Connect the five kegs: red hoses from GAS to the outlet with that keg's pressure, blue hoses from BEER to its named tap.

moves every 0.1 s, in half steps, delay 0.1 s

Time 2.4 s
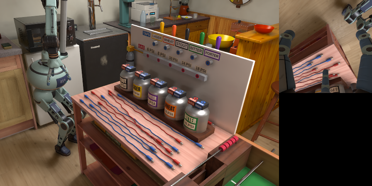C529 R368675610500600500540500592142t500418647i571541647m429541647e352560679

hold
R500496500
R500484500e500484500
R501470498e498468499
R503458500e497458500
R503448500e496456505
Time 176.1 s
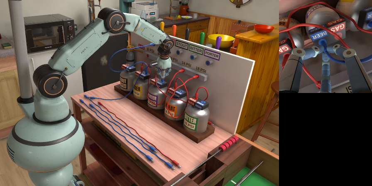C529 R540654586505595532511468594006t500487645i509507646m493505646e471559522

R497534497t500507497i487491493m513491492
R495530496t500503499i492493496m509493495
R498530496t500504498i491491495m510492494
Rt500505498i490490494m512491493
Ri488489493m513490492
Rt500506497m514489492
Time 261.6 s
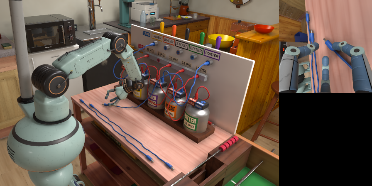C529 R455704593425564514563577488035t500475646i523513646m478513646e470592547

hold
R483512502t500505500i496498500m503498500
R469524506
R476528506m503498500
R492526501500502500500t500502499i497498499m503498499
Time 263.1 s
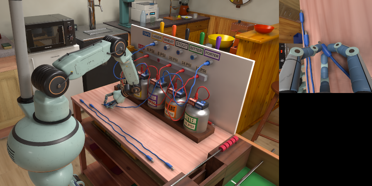C529 R451712594425564515563576487012t500486644i514504644m486504643e469597549

Rt500510495m515496493
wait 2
R500498500i485496493
R498492499
R492484494
R485476487500502500500t500507497i484495491m515495492
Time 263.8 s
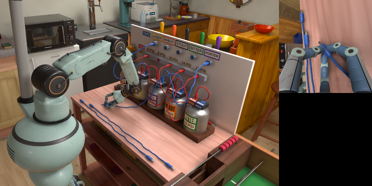C529 R450711594425564515563577487010t500489643i513504644m487504644e469595549

R477462478500508503500t500506497
R469450472499516504500
R465434463499524507500m516495491
R465422461499532510500
R471414460498536512500
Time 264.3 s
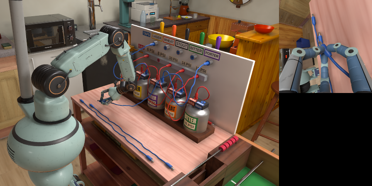C529 R443697587426562526558579478010t500489643i513504644m487504644e467576542

R477410462498534512500
R484408466498534512500
R490406468497534513500t500505498i483495491
R495406472497534513500
R502404476498536512500
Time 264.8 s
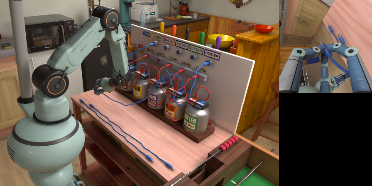C529 R439672578433555549538583459010t500489643i513504644m487504644e460552526

R507406480498534512500
R513406482498534512500m517496491
R522406487498534512500
R530408492498534512500
R541414498499534510500
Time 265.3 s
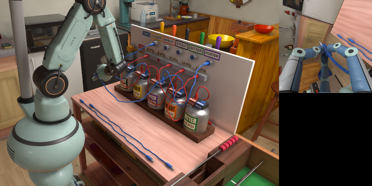C529 R442648574446551567517585449010t500489644i513505644m487505644e449536511

R549418504499536510500
R559426513498536512500i483496490
R568436518498536512500
R576450524499534510500
R582458532499536510500
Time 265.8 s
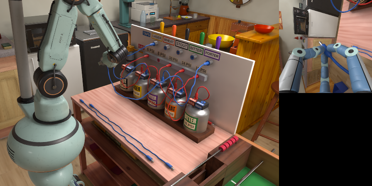C529 R457627576466548581490584447010t500489644i513505644m487505644e434526498

R584468536499536510500i482496491
R586474538498536509500
R587480539497536510500
R586484540499536510500i482495490
R588484542499538510500t500504498
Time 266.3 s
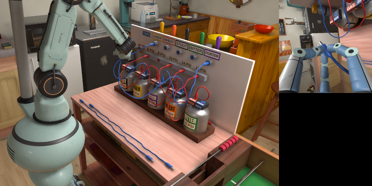C529 R484617587493547588463581454010t500489644i513505644m487505644e436527499

R588486542498538509500m518496491
R586488543498538509500
R585490545498536509500
R587494546498536509500m518496490
R587500549498538509500i482496490
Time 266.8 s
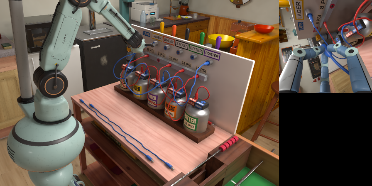C529 R506614597515548586444576467010t500489644i513505644m487505644e440529503

R586506550497538510500
R581512552498536509500
R568518546499528507500
R555524540499522504500i481496490
R540522530499514502500
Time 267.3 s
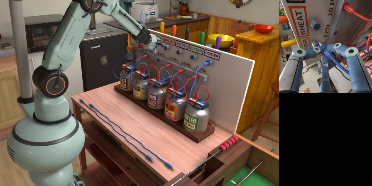C529 R530617611538553576429569488010t500489644i513505644m487505644e450539516

R526518522
R514508512500502500500
R505502504t500503499
Rm519496490
R498502499
